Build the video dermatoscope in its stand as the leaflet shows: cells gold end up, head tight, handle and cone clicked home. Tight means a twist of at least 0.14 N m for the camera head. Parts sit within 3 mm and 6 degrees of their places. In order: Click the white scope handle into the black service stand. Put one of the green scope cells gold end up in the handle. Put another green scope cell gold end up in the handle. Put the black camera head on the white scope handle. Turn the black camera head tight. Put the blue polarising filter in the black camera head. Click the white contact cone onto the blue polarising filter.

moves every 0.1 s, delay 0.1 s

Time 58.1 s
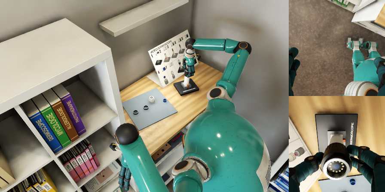C546 R561743541500600500529500404037t500471645i512525647m488525647e628679509 L479694342500600500547500588126t500575645i512426647m488426647e513662282

R499500500499544499500
R500500500499544499500
R500500501500544500500
R500500500500545500500
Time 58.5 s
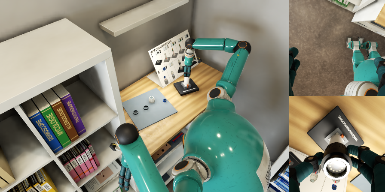C546 R561743541500600500463500407037t500471645i512525647m488525647e627678509 L479694342500600500547500588126t500575645i512426647m488426647e513662282

R499500500500545500500
R499501501500544500500
R500500500500544500500
R500500500499544500500
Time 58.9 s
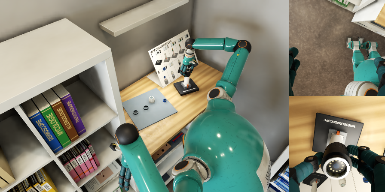C546 R561743542500600500413500451037t500471645i512525647m488525647e627676508 L479694342500600500547500588126t500575645i512426647m488426647e513662282

R500501501499544499500
R500500501500545499500
R500500500500545500500
R500500500500544500500
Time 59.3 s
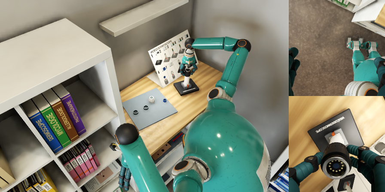C546 R561743542501600500401501517037t500470645i512524647m488525647e626674507 L479694342500600500547500588126t500575645i512426647m488426647e513662282

R500500501500544499500
R500501501500545500500
R500500500500545500500
R500500500500544499500
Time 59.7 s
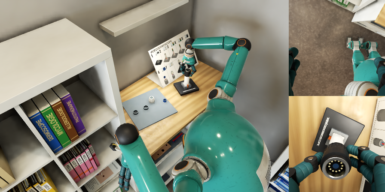C546 R561744542500600499434501575037t500470645i512524647m488525647e625672506 L479694342500600500547500588126t500575645i512426647m488426647e513662282

R500501500500544499500
R500500500500544500500
R501500500500544500500
R501500500500544500500
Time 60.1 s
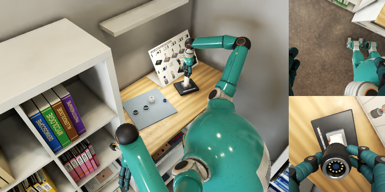C546 R561743542501600499496501600037t500470645i512524647m488525647e623669505 L479694342500600500547500588126t500575645i512426647m488426647e513662282

R500501500499545500500
R500501500499545500500
R500500500500544499500
R500500500500544499500
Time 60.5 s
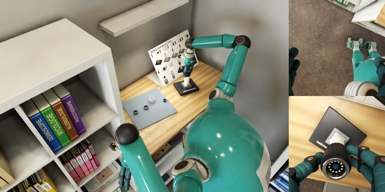C546 R561744542500600499560501580037t500470645i512524647m488525647e622666504 L479694342500600500547500588126t500575645i512426647m488426647e513662282

R500501500500544500500
R500501500500544500500
R500500499500541500500
R500500499500533500500
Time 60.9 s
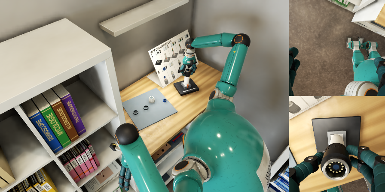C546 R561744542500600499597501526037t500470645i512524647m488525647e619662501 L479694342500600500547500588126t500575645i512426647m488426647e513662282

R500500500500522500500
R500500500500511500500
hold
hold
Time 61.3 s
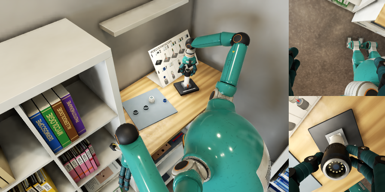C546 R561744542499600499600501498037t500470645i512524647m488525647e617659499 L479694342500600500547500588126t500575645i512426647m488426647e513662282

R500500500500498500500t500502500
R500500500500495500500t500501500i500499500m500499500
R500500500500489500500t500499500i500501500m500501500
R500500500500480500500t500498500i500502500m500502500e510513508
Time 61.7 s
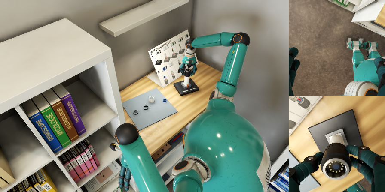C546 R561743542499600499600501503038t500470645i512525647m488525647e617659500 L479694342500600500547500588126t500575645i512426647m488426647e513662282

R500500500500466500500t500496500i500503500m500504500
R500501500500455500500i500503500m500504500
R500500500501451500500t500499500i500503500m500504500
R499500500501450500500i500504500m500503500
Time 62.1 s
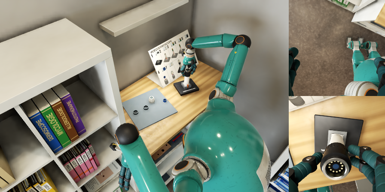C546 R561744542500600499583501556044t500467645i512528647m488529647e621664503 L479694342500600500547500588126t500575645i512426647m488426647e513662282

R500500500500451500500
R500500500500450500500
R500500500501450501500
R500500499500450501500
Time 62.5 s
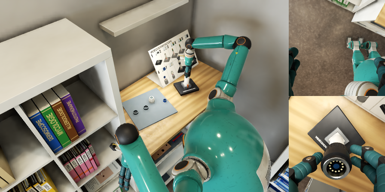C546 R561744542500600500521500598047t500467645i512531647m488531647e623668505 L479694342500600500547500588126t500575645i512426647m488426647e513662282

R500500500500450500500
R500500500501450500500
R500500500501450500500
R500500500501450500500
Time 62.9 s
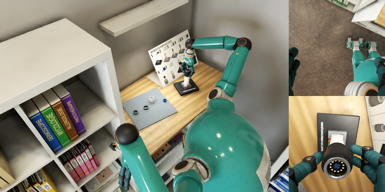C546 R561744541500600500447500585047t500467645i512531647m488531647e625671506 L479694342500600500547500588126t500575645i512426647m488426647e513662282

R500500500500450500500
R500500500500450500500
R500500500500450500500
R500500500500450500500e503507503
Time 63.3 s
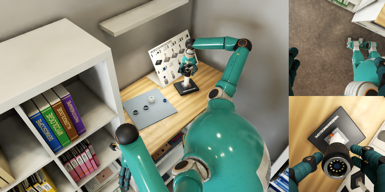C546 R561744542500600500403500525047t500467645i512531647m488531647e626673506 L479694342500600500547500588126t500575645i512426647m488426647e513662282

R500500500501450500500
R500500500501450500500
R500500500500450500500
R500500500500450500500
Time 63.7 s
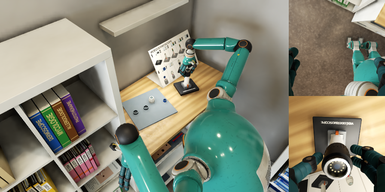C546 R561744541500600500413500450047t500467645i512531647m488531647e627675507 L479694342500600500547500588126t500575645i512426647m488426647e513662282

R500500500501450500500
R500500500501450500500
R500500500500450500500
R500500500500450500500e502507502
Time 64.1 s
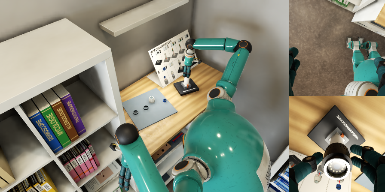C546 R561744541500600500472500404047t500467645i512531647m488531647e627676508 L479694342500600500547500588126t500575645i512426647m488426647e513662282

R500500500500450500500
R500500500500452500500
R500499500500461500500
R500500500500472500500
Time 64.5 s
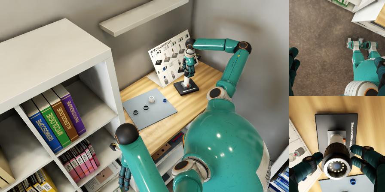C546 R561744541500600499543500410047t500467645i512531647m488531647e628678508 L479694342500600500547500588126t500575645i512426647m488426647e513663282

R500500500500485500500
R500500500500495500500
hold
hold
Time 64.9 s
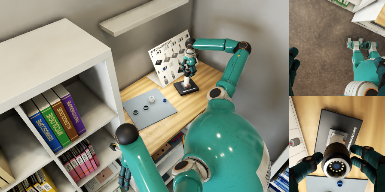C546 R561744541500600499560499420047t500467645i512531647m488531647e628679509 L479694342500600500547500588126t500575645i512426647m488426647e513663282

Rt500505500i500494500m500494500
hold
hold
Rt500499500i500494500m500494500
Rt500499500i500498500m500494500
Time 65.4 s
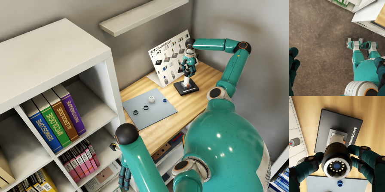C546 R561743541500600499560499420038t500470645i512525647m488525647e628679509 L479694342500600500547500588126t500575645i512426647m488426647e513663282

Rt500502499m500498499
Ri500498499
Rm500499499
Rt500503500
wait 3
R500500500500506500500
R500500500500516500500
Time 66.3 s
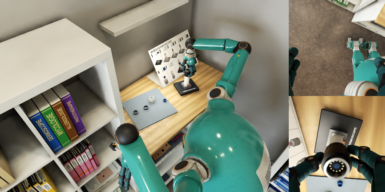C546 R561744541500600499559500419037t500471645i512525647m488525647e628679509 L479694342500600500547500588126t500575645i512426647m488426647e513663282

R500500500500527500500
R500500500500536500500
R500500500500542499500
R500500500499544499500
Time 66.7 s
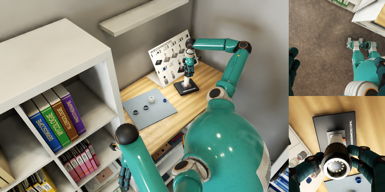C546 R561743541500600500518500402037t500471645i512525647m488525647e628678508 L479694342500600500547500588126t500575645i512426647m488426647e513663282

R500500500499544500500
R500500500500543500500
R500500500500543499500
R500500500499544499500
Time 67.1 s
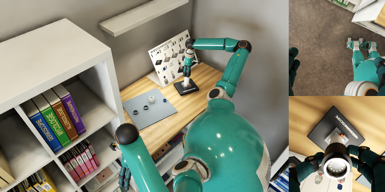C546 R561744541500600500453500412037t500471645i512525647m488525647e627676508 L479694342500600500547500588126t500575645i512426647m488426647e513663282

R500500500499544500500
R500500500500543500500
R500500500500543500500
R500500500500544500500
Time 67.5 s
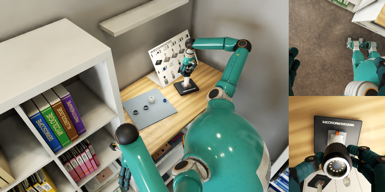C546 R561744541500600499408500460037t500471645i512525647m488525647e626674507 L479694342500600500547500588126t500575645i512426647m488426647e513663282

R500500500499544499500
R500501500499544499500
R500501500500544500500
R501500500500543500500
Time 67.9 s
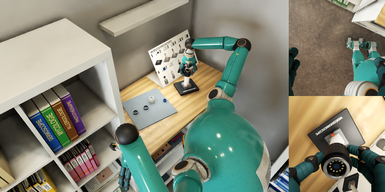C546 R561744541500600499403501526037t500471645i512525647m488525647e625672506 L479694342500600500547500588126t500575645i512426647m488426647e513663282

R501500500499543500500
R500500501499544500500
R500500501500544499500
R501500500500544499500
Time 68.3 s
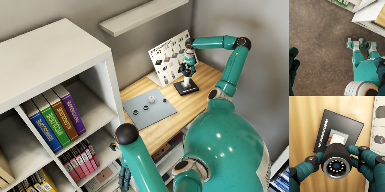C546 R561744542500600499440501580037t500471646i512525647m488525647e624670505 L479694342500600500547500588126t500575645i512426647m488426647e513663282

R500500500500544500500
R500500500499543500500
R501500500499543500500
R500501500500544499500
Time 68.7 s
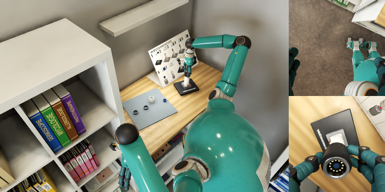C546 R561744542499600499503502600037t500471646i512525647m488525647e622666504 L479694342500600500547500588126t500575645i512426647m488426647e513663282

R500500500500544499500
R500500500500543500500
R500501500499543500500
R500500500499544500500
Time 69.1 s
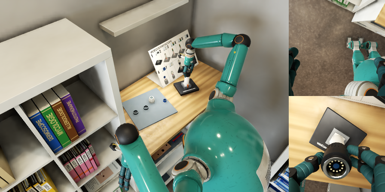C546 R561744542499600499564501577037t500471646i512525647m488525647e620662501 L479694342500600500547500588126t500575645i512426647m488426647e513663282

R500500500499544500500
R500500500500543499500
R500500500500538499500
R500500500500531500500
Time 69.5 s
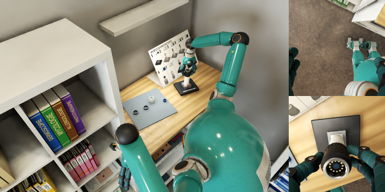C546 R561744542499600499598501522037t500471646i512525647m488525647e616658499 L479694342500600500547500588126t500575645i512426647m488426647e513663282

R500500500500520500500
R500500500500508500500
R500500500
hold
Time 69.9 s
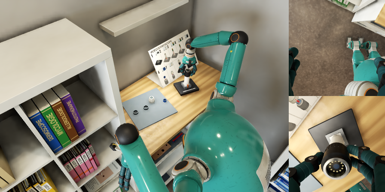C546 R561744542499600500600501497037t500471646i512525647m488525647e613655497 L479694342500600500547500588126t500575645i512426647m488426647e513663282

hold
R500500500500499500500t500501500i500499500m500499500
R500500500500498500500t500499500i500501500m500501500e504503503
R500500500500492500500t500498500i500502500m500502500e510509507
R500501500500483500500t500497500i500503500m500503500e515516510
